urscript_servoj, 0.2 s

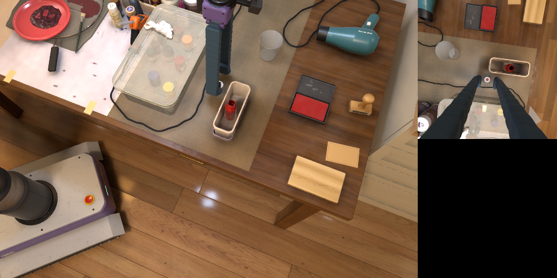R joints 4 59 83 0 39 -140, 839 -62 61, -1 0 -100, -69 -72 1, 51. Torso joints 272. Camera 629 -540 875, 12 35 -93, 93 -38 -2
servoj([0.0752, 1.0332, 1.4413, -0.0043, 0.6753, -2.4469])
rq_move(186)
set_torso([0.272])

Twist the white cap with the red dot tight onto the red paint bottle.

servoj([0.0767, 1.0395, 1.4423, -0.0012, 0.6636, -2.4463])
